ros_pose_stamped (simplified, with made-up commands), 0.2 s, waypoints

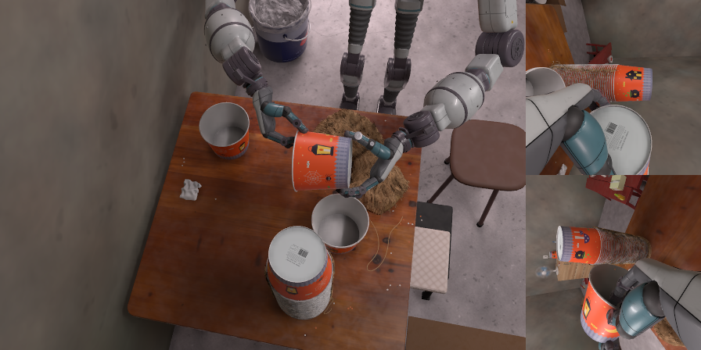R 765 -182 428, 24 97 4, 70 -15 -70, 0, tips 23 54 149, 30 69 150, 6 69 147. L 815 -54 378, 20 -91 36, -88 0 48, 119, tips 9 16 148, 32 -135 147, 5 -136 147. Camera 1406 -39 1619, -38 -17 -91, -20 98 -10
right_pose: {position: {x: 0.7646, y: -0.1820, z: 0.4283}, orientation: {x: -0.666, y: -0.187, z: -0.359, w: 0.626}}
right_gripper: {position: 0.0000}
right_thumb: {thumb_x: 0.0231, thumb_y: 0.0536, thumb_z: 0.1488}
right_index: {index_x: 0.0303, index_y: 0.0686, index_z: 0.1498}
right_middle: {middle_x: 0.0061, middle_y: 0.0687, middle_z: 0.1470}
left_pose: {position: {x: 0.8146, y: -0.0543, z: 0.3778}, orientation: {x: 0.520, y: -0.225, z: 0.481, w: 0.669}}
left_gripper: {position: 0.1190}
left_thumb: {thumb_x: 0.0090, thumb_y: 0.0163, thumb_z: 0.1478}
left_index: {index_x: 0.0316, index_y: -0.1353, index_z: 0.1470}
left_middle: {middle_x: 0.0047, middle_y: -0.1365, middle_z: 0.1473}

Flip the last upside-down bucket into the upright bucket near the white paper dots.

right_pose: {position: {x: 0.7607, y: -0.1889, z: 0.4251}, orientation: {x: -0.685, y: -0.191, z: -0.354, w: 0.608}}
right_thumb: {thumb_x: 0.0240, thumb_y: 0.0646, thumb_z: 0.1443}
right_index: {index_x: 0.0300, index_y: 0.0626, index_z: 0.1473}
right_middle: {middle_x: 0.0070, middle_y: 0.0635, middle_z: 0.1441}
left_pose: {position: {x: 0.8140, y: -0.0372, z: 0.3785}, orientation: {x: 0.519, y: -0.226, z: 0.480, w: 0.670}}
left_thumb: {thumb_x: 0.0115, thumb_y: 0.0242, thumb_z: 0.1437}
left_index: {index_x: 0.0306, index_y: -0.1449, index_z: 0.1409}
left_middle: {middle_x: 0.0052, middle_y: -0.1440, middle_z: 0.1423}
